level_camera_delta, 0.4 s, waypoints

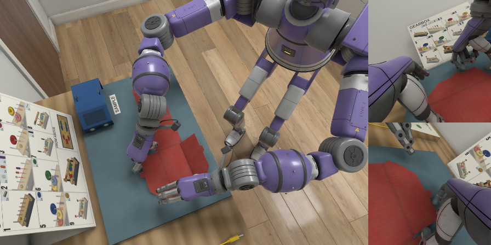R -138 854 324, 4 100 7, -55 9 -83, 35, tips 15 13 109, 15 83 111, 6 43 74, -10 40 66. L -36 825 216, -48 87 9, 84 43 33, 94, tips 15 3 124, 21 -106 124, 4 -106 125, -13 -107 122. Base. Camera 1671, -1 88 48, 100 2 0

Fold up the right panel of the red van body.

R493503496500500500499t500500500i500496498m500500500r500500500 L499514500500500501502t498504499 B500500500
